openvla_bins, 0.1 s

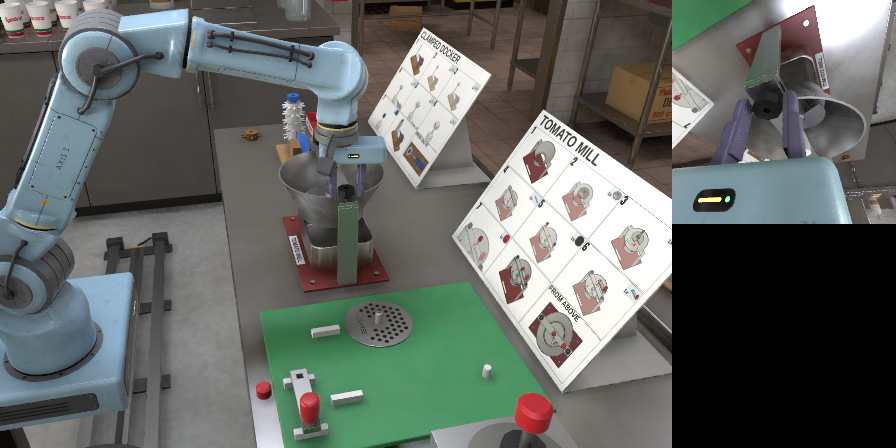R 1 -59 978, -1 85 53, -100 2 -4, 33. Base. Camera 660, 0 -85 -53

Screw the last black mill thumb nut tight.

129 129 126 128 97 107 118 128 128 128
